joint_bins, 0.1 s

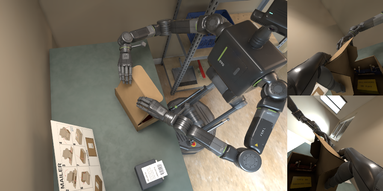R joints 36 47 -24 83 120 -61 -63, 523 -220 1006, 21 60 -77, 35 69 63, 92, tips 16 -7 125, 21 99 126, 4 99 125, -13 99 122, -27 100 105. L joints 65 37 -77 100 -101 15 173, 509 -35 1003, 26 -57 -78, -40 67 -62, 89, tips 16 5 125, 20 -99 126, 4 -99 126, -13 -96 121, -27 -96 107. Torso joints 333. Base. Camera 802 310 1960, -28 -37 -88, -89 45 9

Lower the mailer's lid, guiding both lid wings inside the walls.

116 129 136 135 131 132 112 235 128 129 128 128 128 128 128 128 128 128 128 128 128 128 128 115 128 137 134 110 127 124 228 128 129 128 128 128 128 128 128 128 128 128 128 128 128 128 128 128 128 128
